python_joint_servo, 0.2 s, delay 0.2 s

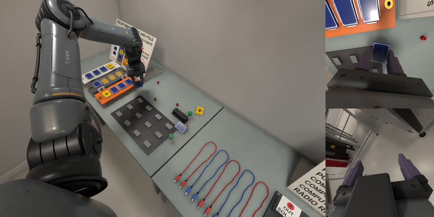R joints -55 56 -92 135 -72 -93 12, -417 -257 949, -78 -20 -59, 15 86 -49, 94. L joints 1 114 -45 82 -49 30 -1, 254 745 875, 0 0 -100, 100 10 0, 39. Torso joints 335. Base. Head 71 52. Camera 184 72 1462, 20 59 -78, 95 -32 0
right.servo_j([-0.956, 0.977, -1.605, 2.362, -1.257, -1.628, 0.217])
right.gripper.move(0.094)
left.servo_j([0.017, 1.998, -0.788, 1.436, -0.847, 0.523, -0.017])
left.gripper.move(0.039)
torso.move(0.335)
base.move(0.000, 0.000, 0.000)
head.move(1.248, 0.902)

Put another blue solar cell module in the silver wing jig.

right.servo_j([-0.955, 0.978, -1.605, 2.363, -1.258, -1.627, 0.219])
left.servo_j([0.096, 1.980, -1.018, 1.250, -0.776, 0.646, -0.048])
left.gripper.move(0.037)
